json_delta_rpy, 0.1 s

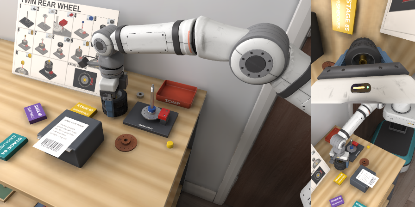R 760 -230 22, 1 0 -100, 4 -100 0, 83. Camera 553 304 492, 10 -77 -63, -99 -17 4

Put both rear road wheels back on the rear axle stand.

{"arm": {"position": {"x": -0.2, "y": 0.0, "z": 3.0}, "rotation": {"roll": 0.0, "pitch": 0.0, "yaw": 1.3}, "grip": 0.66}}
